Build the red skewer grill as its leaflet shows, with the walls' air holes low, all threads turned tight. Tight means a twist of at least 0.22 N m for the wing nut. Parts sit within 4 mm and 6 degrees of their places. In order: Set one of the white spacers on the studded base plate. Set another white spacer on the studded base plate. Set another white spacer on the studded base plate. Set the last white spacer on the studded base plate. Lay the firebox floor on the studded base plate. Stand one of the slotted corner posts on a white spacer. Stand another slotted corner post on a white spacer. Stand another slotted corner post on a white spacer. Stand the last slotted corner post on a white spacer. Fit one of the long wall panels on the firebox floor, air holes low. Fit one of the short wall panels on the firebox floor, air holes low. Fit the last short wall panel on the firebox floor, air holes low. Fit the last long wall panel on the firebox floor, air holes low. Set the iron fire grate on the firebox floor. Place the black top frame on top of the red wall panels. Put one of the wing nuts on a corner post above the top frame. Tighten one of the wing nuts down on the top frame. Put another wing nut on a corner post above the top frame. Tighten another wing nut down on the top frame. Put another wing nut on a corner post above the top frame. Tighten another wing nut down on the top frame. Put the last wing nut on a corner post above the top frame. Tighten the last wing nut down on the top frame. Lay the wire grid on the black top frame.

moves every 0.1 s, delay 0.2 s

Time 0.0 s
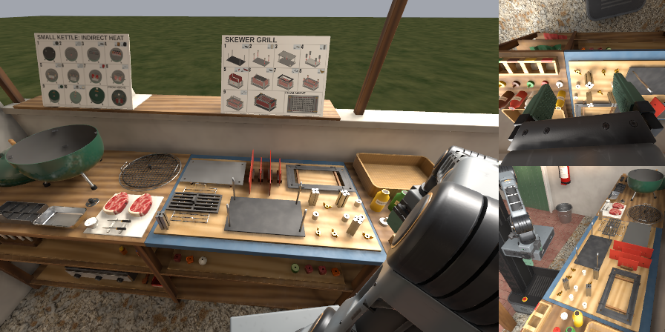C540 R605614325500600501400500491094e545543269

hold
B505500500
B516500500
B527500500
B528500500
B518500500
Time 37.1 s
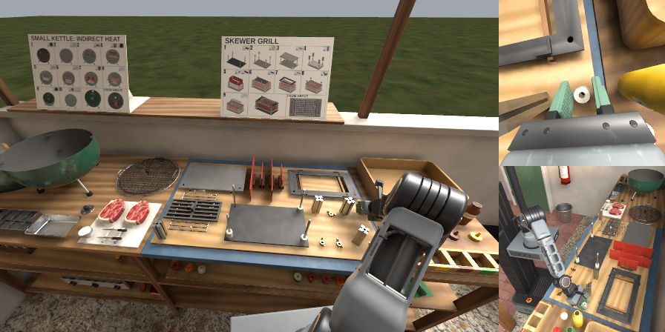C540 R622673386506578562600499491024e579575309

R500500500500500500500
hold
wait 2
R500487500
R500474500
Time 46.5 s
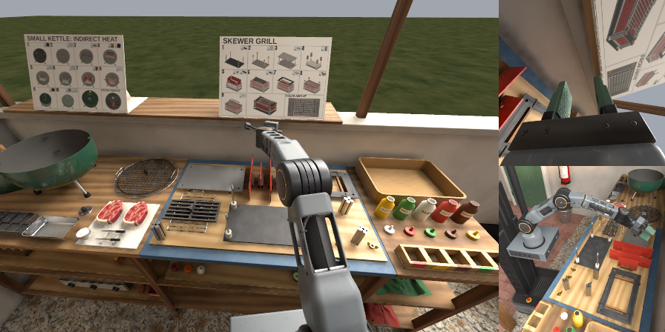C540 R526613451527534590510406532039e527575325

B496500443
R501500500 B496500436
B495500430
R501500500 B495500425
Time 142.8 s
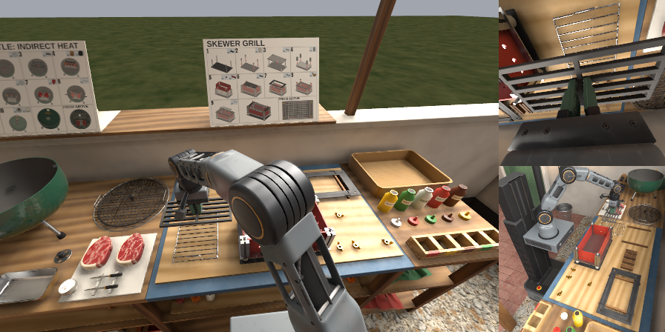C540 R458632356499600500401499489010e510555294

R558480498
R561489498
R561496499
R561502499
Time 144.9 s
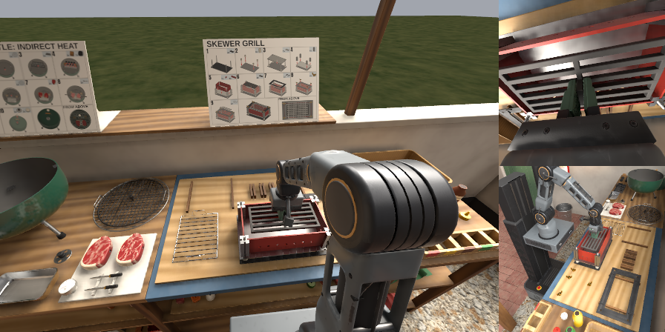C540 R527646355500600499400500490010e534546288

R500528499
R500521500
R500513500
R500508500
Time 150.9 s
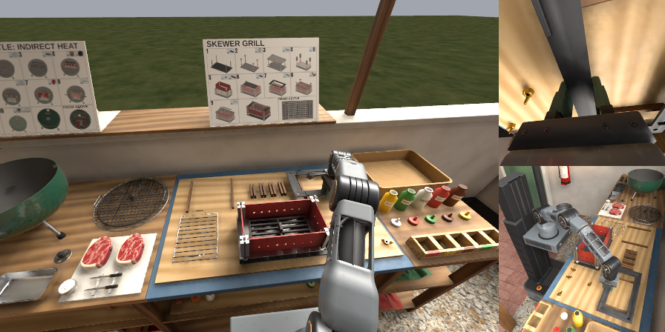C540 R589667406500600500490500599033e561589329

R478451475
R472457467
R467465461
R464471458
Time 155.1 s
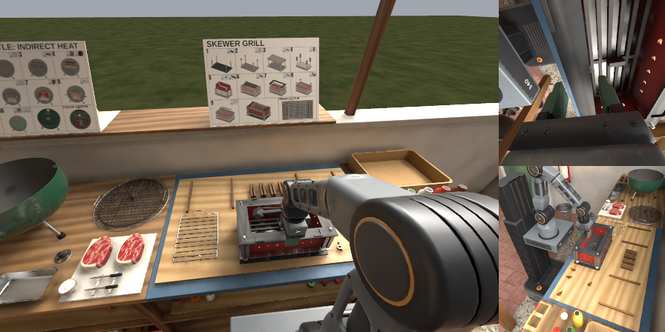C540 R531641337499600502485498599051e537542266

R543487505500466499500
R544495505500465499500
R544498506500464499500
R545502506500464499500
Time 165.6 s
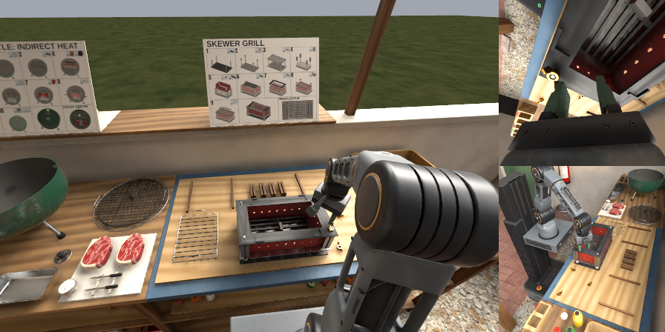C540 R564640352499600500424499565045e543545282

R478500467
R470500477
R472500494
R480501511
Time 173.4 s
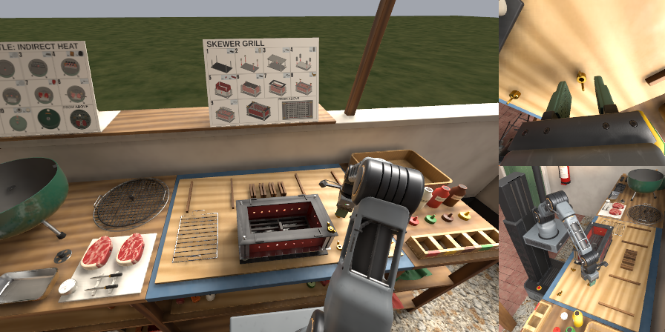C540 R594672379499600501541499591040e564572317

R500512500
hold
R500500500
R500500500500500500460
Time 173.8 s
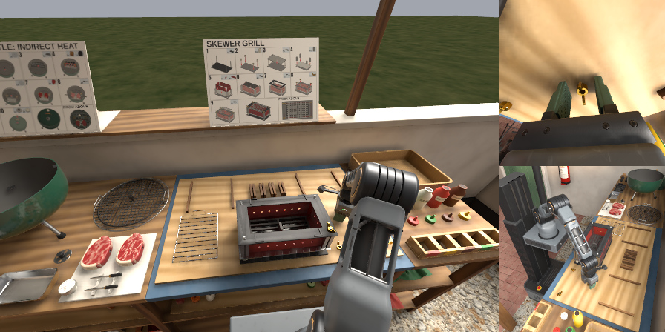C540 R594677380499600501541499591040e565575319

hold
hold
hold
hold
hold
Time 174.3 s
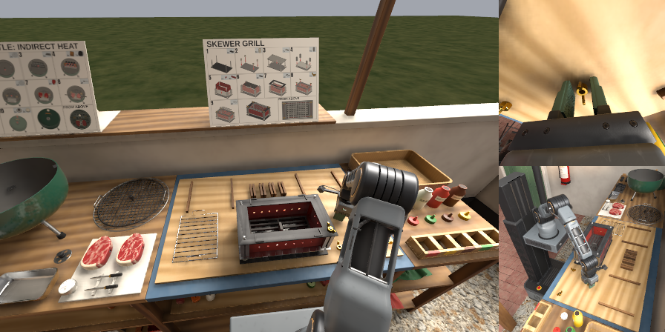C540 R594677380499600501541499591019e565575319

hold
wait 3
R500488500500499500500
R499475499500497500500
R496462499500489500500
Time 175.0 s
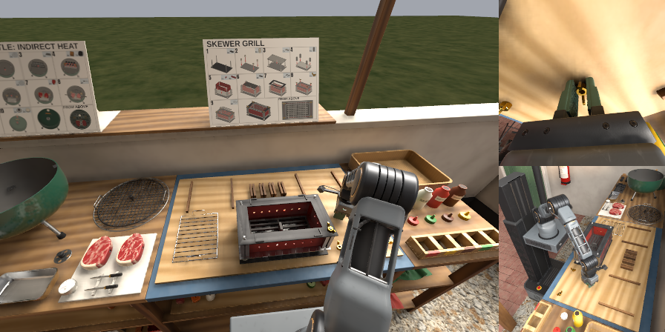C540 R594677379499600501541499591016e565574318

R492457499500480500500
R489461499500472500500
R488469498499467500500
R487476498499466500500
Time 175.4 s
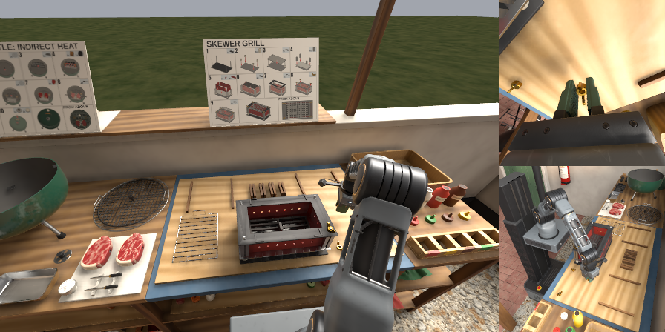C540 R592660379499600502521499598016e561565312

R487480499500466500500
R487483499500466500500
R487485498500465500500
R488486498500465500500
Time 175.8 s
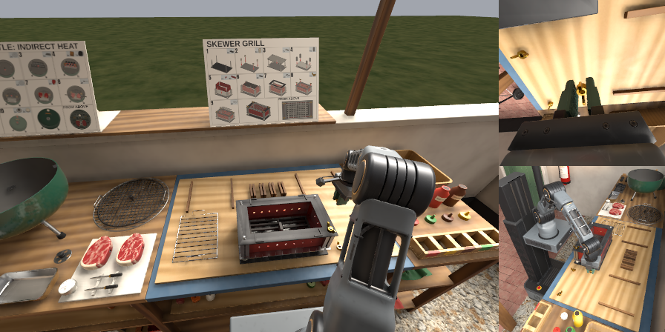C540 R586650378500600501470499595016e557560308

R488488498500466500500
R487489499500466500500
R487490498500466500500
R487490498500466500500
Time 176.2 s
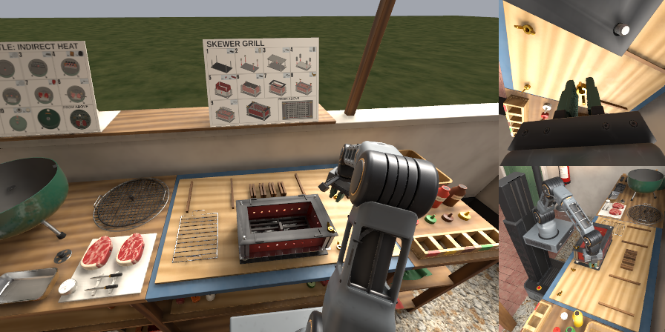C540 R581645378500600501427499568016e553557305

R488491499500466500500
R488491499500465500500
R488492499500465500500
R487493498500466500500
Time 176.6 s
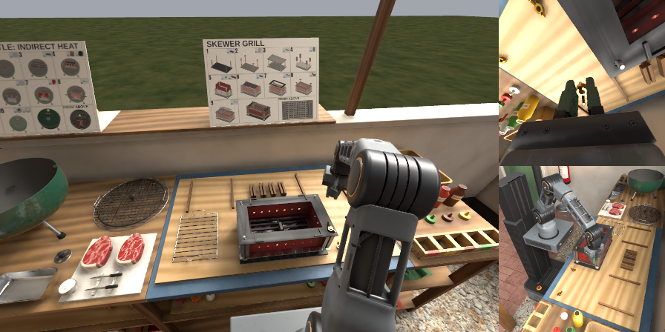C540 R575640377500600501403500524016e551555303

R487493498500466500500
R487494499500466500500
R488494499500465500500
R488495499500465500500
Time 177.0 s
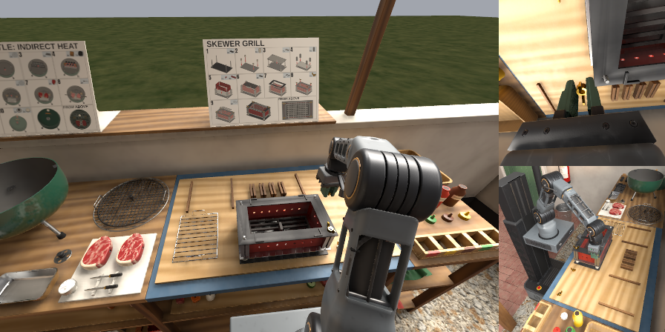C540 R570637376500600501404500473016e548553301

R487496498500466500500
R487498499500466500500
R489500499500468500500
R491503499500474500500
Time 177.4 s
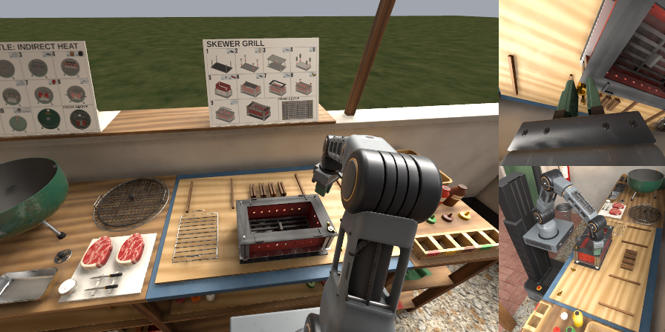C540 R564635376500600501430501429016e546552299

R493506499500482500500
R497505500500490500500
R499502500
hold
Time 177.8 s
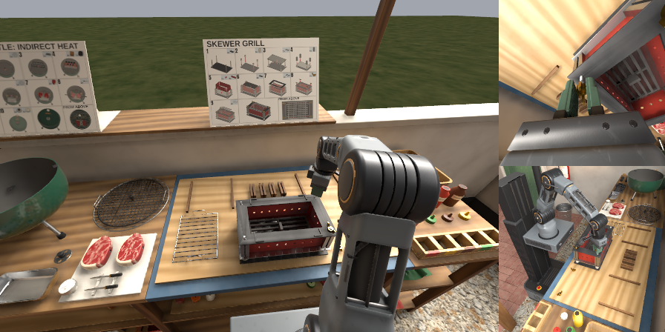C540 R561637375500600501458501409016e545552299

hold
R501505501
R501510501
R501512501
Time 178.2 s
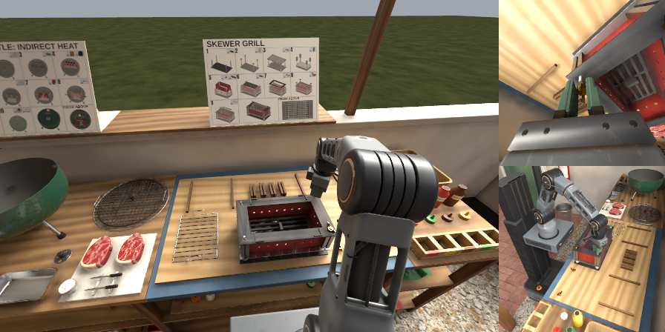C540 R561638375500600501459501409016e545552300

R501509500
R500506500
R500502500
hold
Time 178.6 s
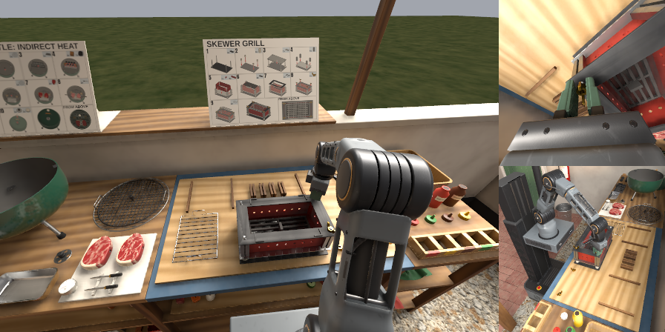C540 R561642376500600501459501409016e545553301

hold
R500501500500515500500
R500501500500531500500
R500501499500541500500
R500501499500546500500
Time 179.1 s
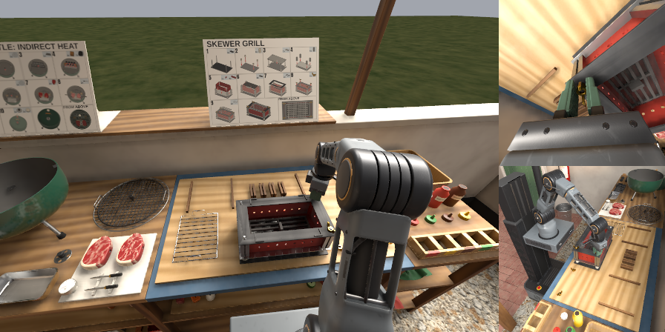C540 R561642376500600501446501416016e545553301

R500501499499548500500
R500501499499548500500
R500501499500549500500
R500500500500548500500
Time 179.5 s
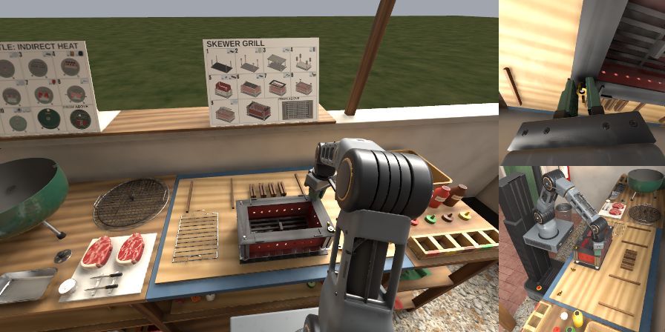C540 R561642375500600500405500468016e545553301

R500500500500543500500
R500500500500535500529
R500500500500520500500
R501500500500507500500
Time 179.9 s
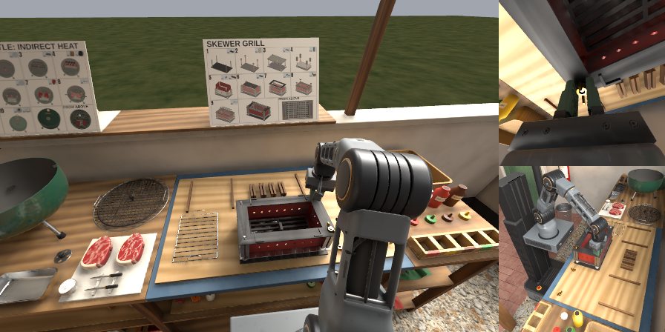C540 R560642375500600500406500533016e545553301

hold
R499500500
hold
hold
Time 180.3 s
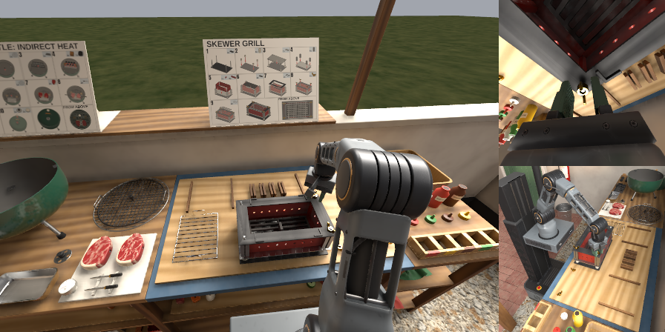C540 R561642375500600500410500544040e545553301

hold
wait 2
R494496494
R487492489
R478492488
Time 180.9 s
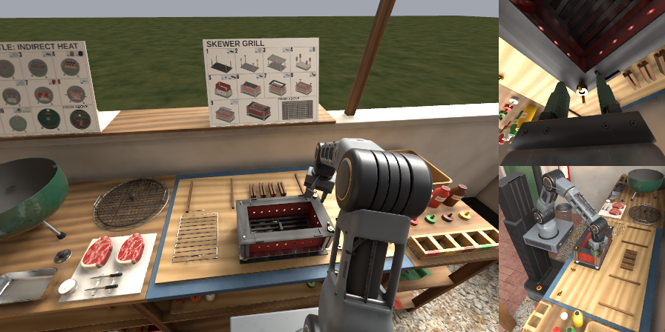C540 R560642375500600500410500544045e545552300

R473497493
R476500506
R485501520
R500501533
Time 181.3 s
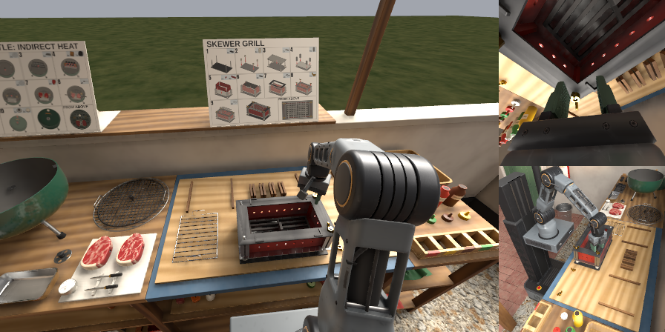C540 R551640372500600501410500544046e541550297

R514500537
R524500528
R526501512
R522500493
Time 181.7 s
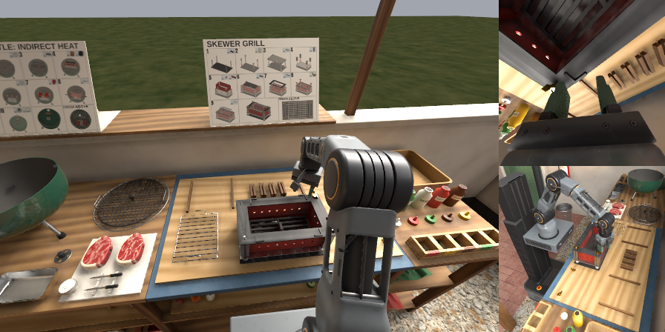C540 R552640384500600500410500544045e543557307

R515500480
R501500467500500500500
R487500462
R476500471
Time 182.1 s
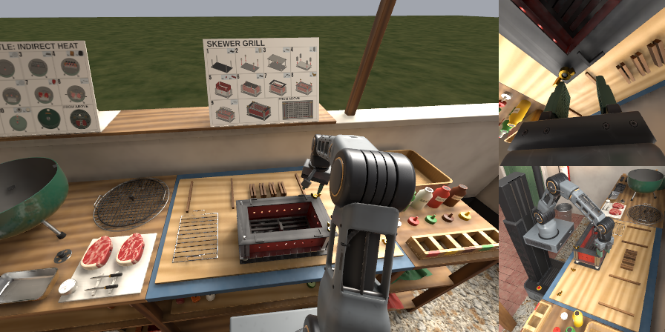C540 R560640381499600501410499544045e545554303

R475500488
R478500507
R485500520
R499500533
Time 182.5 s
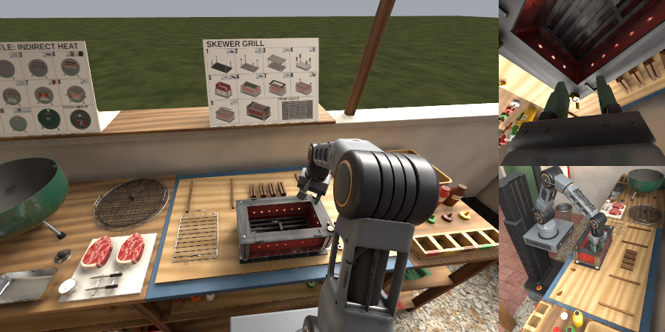C540 R550640373500600500410499544046e541551298

R513501537
R523501528
R526501512
R522499494
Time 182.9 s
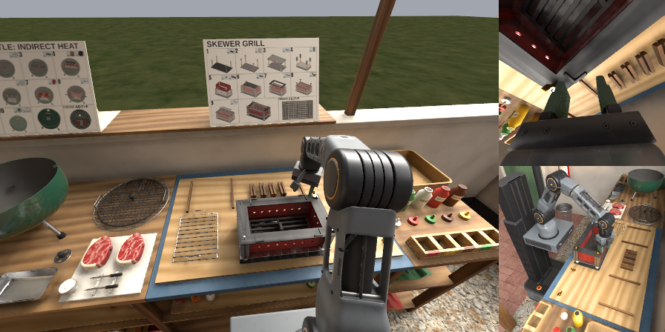C540 R552640384499600500410499544045e543557308

R515500480
R502500467
R488500462
R476500471
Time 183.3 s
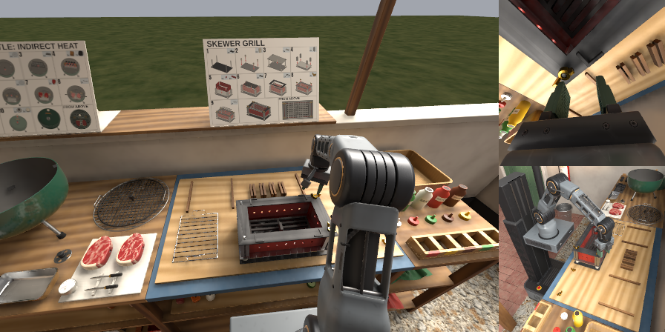C540 R560640381499600501410499544045e545554303

R474500487
R478500506
R485500521
R499500533
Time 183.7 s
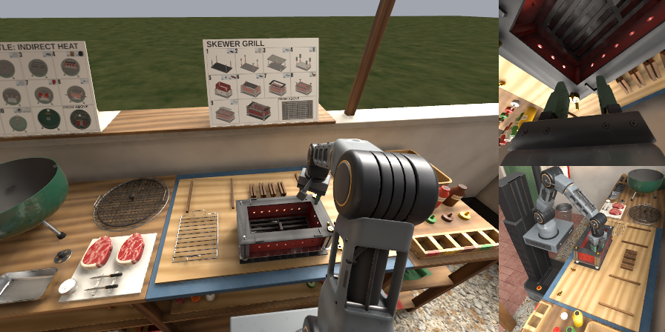C540 R551640371500600500410499544046e541551298

R514501537
R524500528
R526501512
R522500493
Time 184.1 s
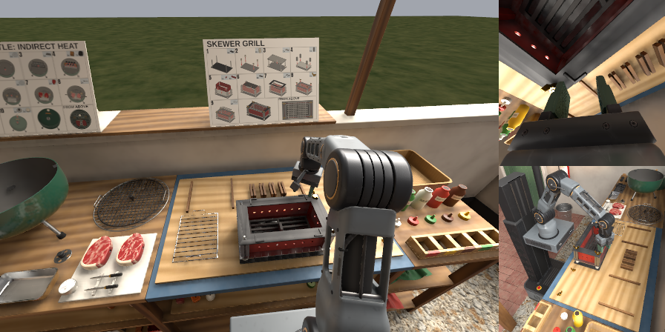C540 R552640384499600500410499544045e543557308

R515500479
R501499468
R487499463
R476500471
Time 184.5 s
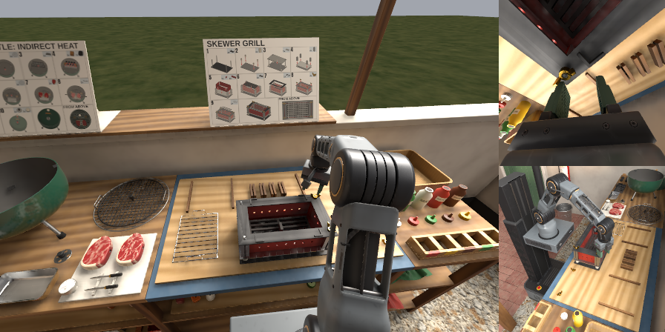C540 R560640381499600501410499544045e545554303

R474500487
R478501506
R485500521
R499500533
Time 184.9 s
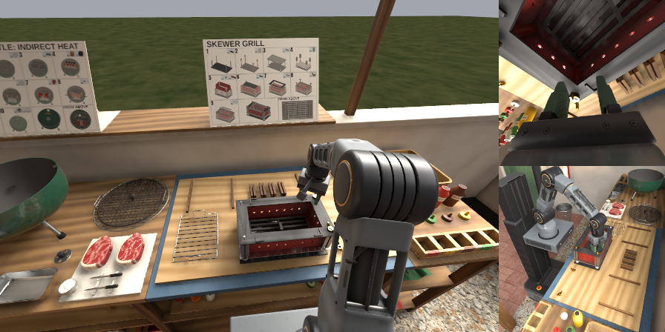C540 R551640372500600501410499544046e541551298

R513500538
R524500528
R528500513500502500500
R531500501501512500500
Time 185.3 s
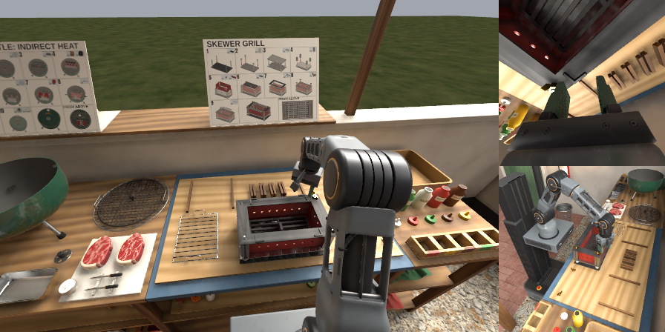C540 R552640385499600500410499544045e543557308

R532500496501520500500
R522500495500515499500
R508500498500506499500
hold
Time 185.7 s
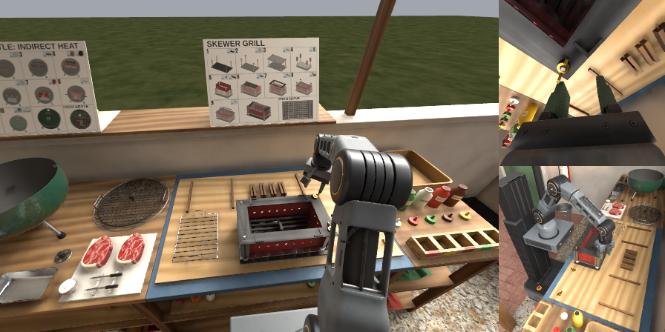C540 R565640385499600501420499560045e548558308

hold
R494500491500520500500
R489500482500539500478
R488500477500538500500
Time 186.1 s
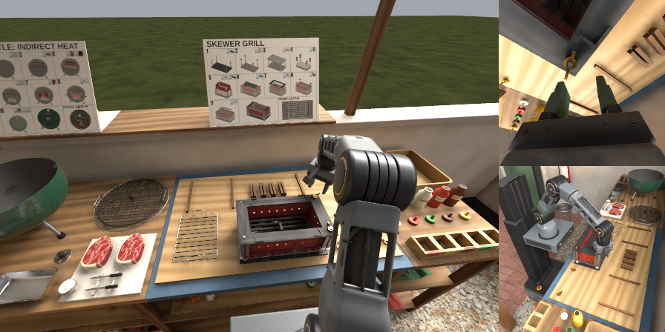C540 R565640385500600501423499564045e547557307

R490500479500527500460
R493500487500514500460
R497500495500504500466
hold
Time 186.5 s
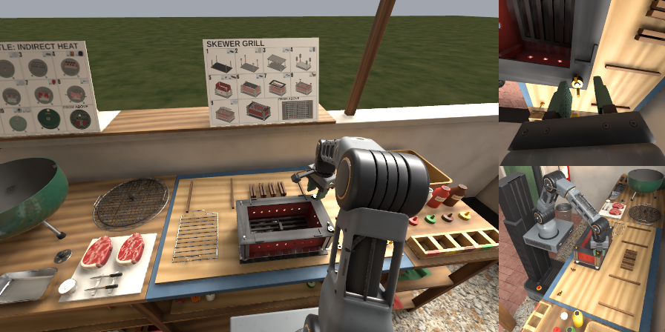C540 R560641376500600501462499593029e545553301

hold
hold
R500500500499503500500
R500500500500517501500
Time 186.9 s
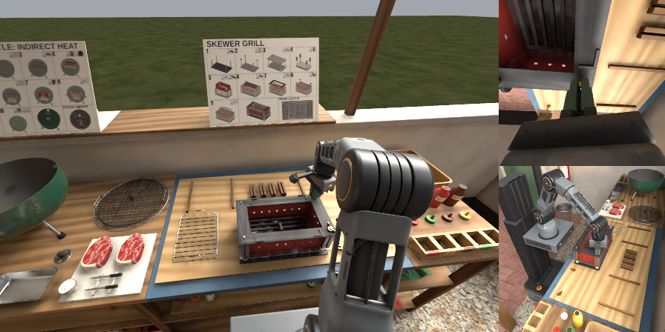C540 R560641376500600501463499593003e545553301

R500500500500532501500
R500500501500544500500
R500500500500550500500
R500500500500553500500
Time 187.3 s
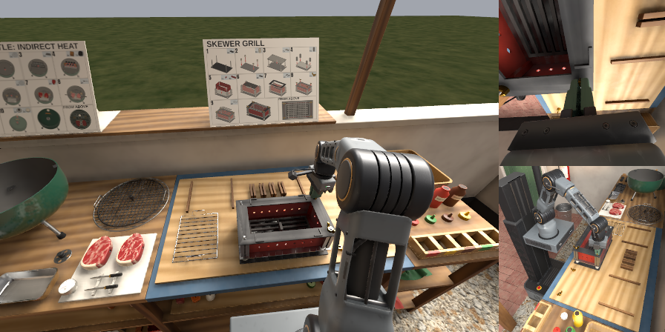C540 R560641376500600501495499600003e545553301

R501500500500553501500
R501500500500547500500
R500500500500539500500
R501500500500523500500
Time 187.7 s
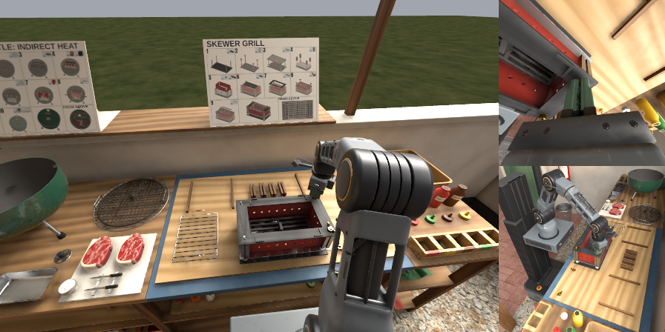C540 R560641376500600501565500576003e545553301

hold
R501500500500503500500
hold
R501500500500502500517
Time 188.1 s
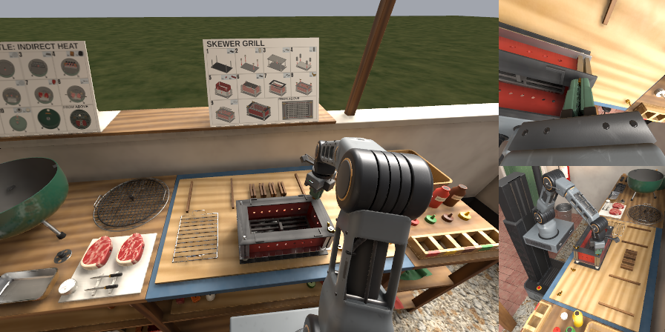C540 R560641376500600501583500556003e545553301

hold
hold
hold
hold
R499499500
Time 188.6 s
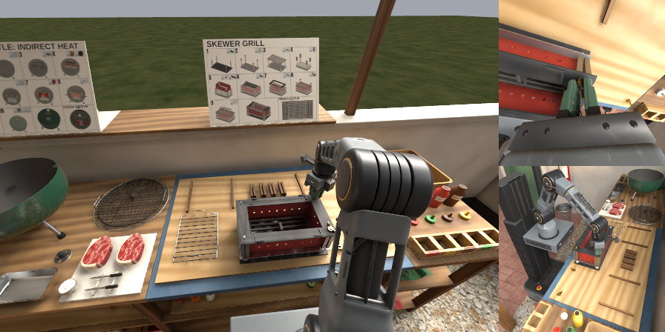C540 R561641376500600501584500555019e545553301

hold
hold
hold
R505491498500499500500
R513483495500497500520
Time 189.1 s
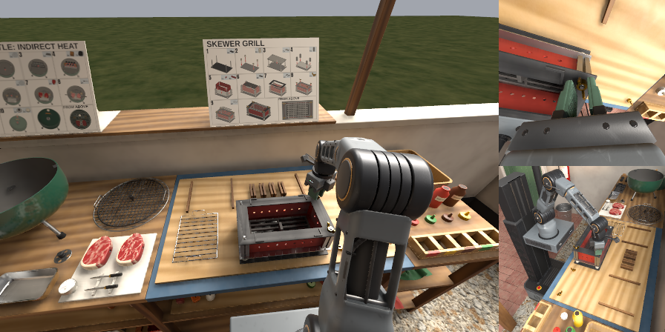C540 R560640376500600501584500554020e545553301

R529486488500493500500
R543496483500489500500
R551507480500488500500
R552514479500488500500
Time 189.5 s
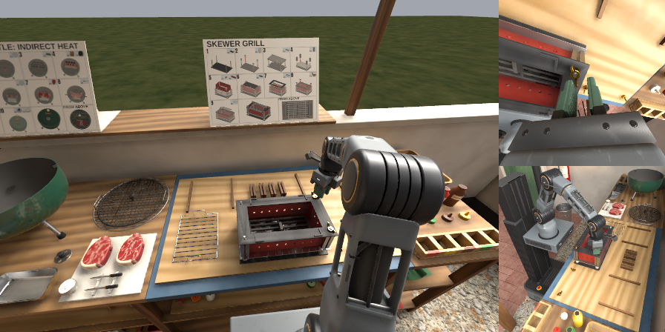C540 R569636372500600501580500560020e548551297

R551519479500488500500
R551522480500488500500
R550523480500488499500
R549525480500488499500
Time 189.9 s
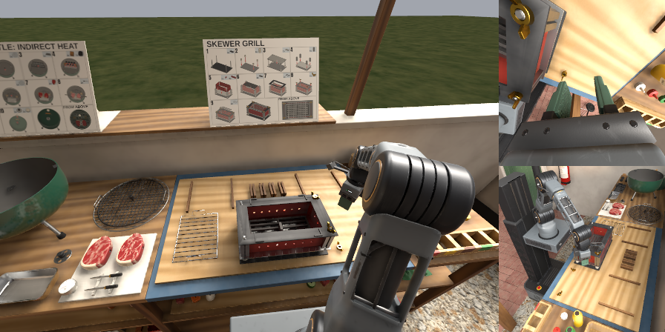C540 R591642364499600501567500574040e557553297

R548527481500488499500
R547529482500488500500
R545530483500489500500
R541532484500491499500
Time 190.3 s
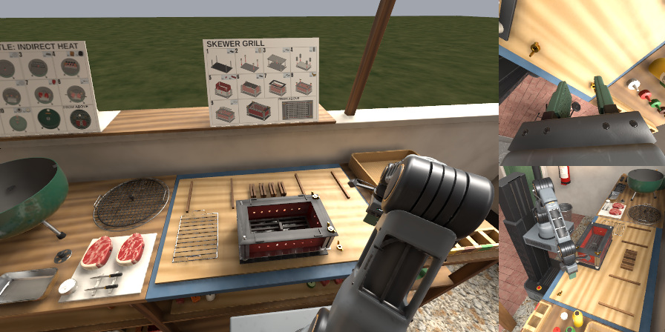C540 R612653355499600501553499585040e569559299

R529529488500493499500
R517524493500496499500
R507514498500498499500
R502505500
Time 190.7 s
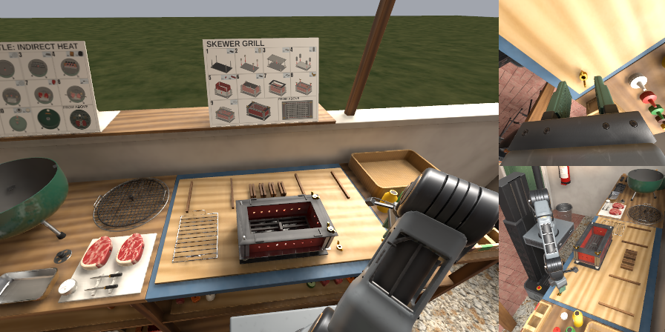C540 R628667349500600501542499591040e579567301

hold
hold
hold
R499508500500499500500
R499517499500498500500
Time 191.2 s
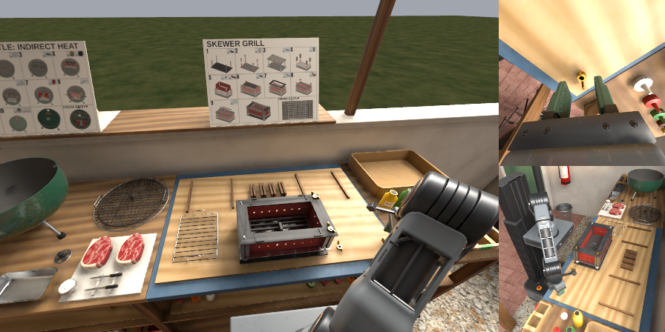C540 R629668349500600501541499591040e579567301

R500522499500498501500
R500520500
R500512500
hold
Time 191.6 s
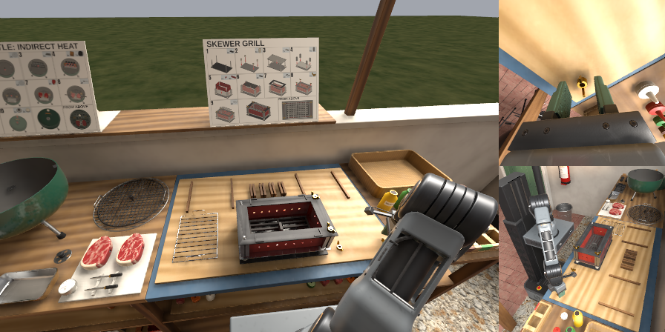C540 R629675348499600501539499592040e582571304

R500500500
R500500500500500500460
R500500500
hold
hold
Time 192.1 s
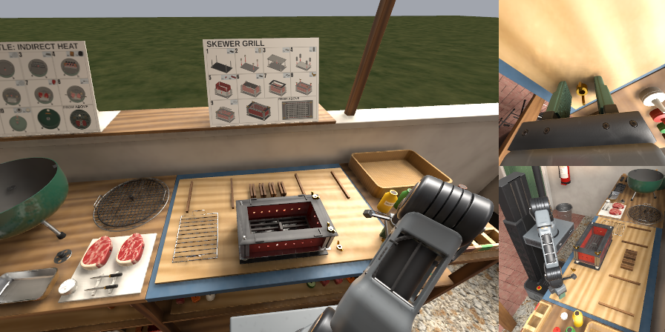C540 R629677348499600501539499592040e582572304

hold
hold
hold
hold
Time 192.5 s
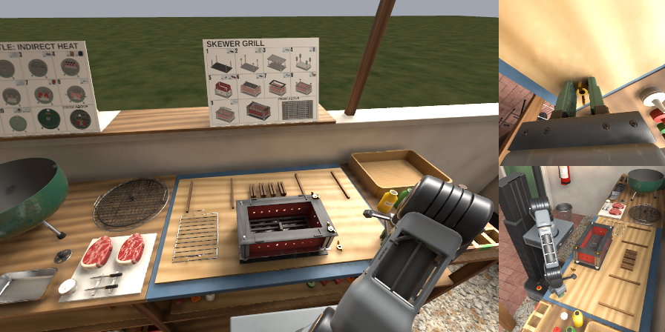C540 R629677349499600501539499592017e582572304

hold
hold
R499487500
R497474501500498499500
R488461502500490499500
